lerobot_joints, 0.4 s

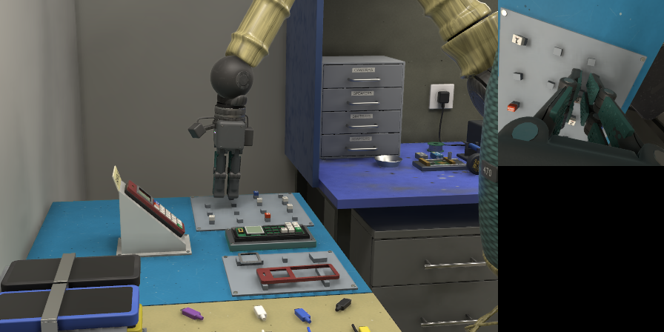R joints 148 17 8 120 -37 -31 28, 650 -253 43, 6 0 -100, 3 -100 0, 11. Torso joints 524. Camera 754 1124 440, -11 -96 -25, -99 11 0
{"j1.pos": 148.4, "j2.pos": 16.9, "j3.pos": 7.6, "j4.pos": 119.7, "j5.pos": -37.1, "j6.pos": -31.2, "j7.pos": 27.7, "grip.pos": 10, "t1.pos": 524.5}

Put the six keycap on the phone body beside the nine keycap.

{"j1.pos": 150.1, "j2.pos": 12.1, "j3.pos": 12.0, "j4.pos": 122.9, "j5.pos": -34.7, "j6.pos": -30.2, "j7.pos": 32.7, "grip.pos": 5, "t1.pos": 524.1}
